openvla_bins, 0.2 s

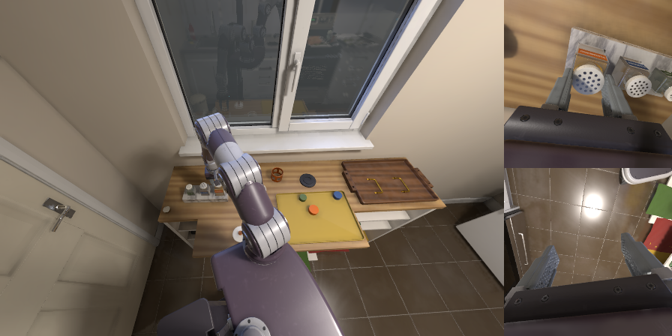R 472 746 274, 0 62 78, -40 -72 57, 94. L -187 82 929, -1 61 79, -99 9 -7, 44. Base. Head 67 52. Camera 1761, 0 -62 -78

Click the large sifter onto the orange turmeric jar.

128 128 128 128 128 128 255 128 130 131 128 128 128 164 128 128 128 128 128
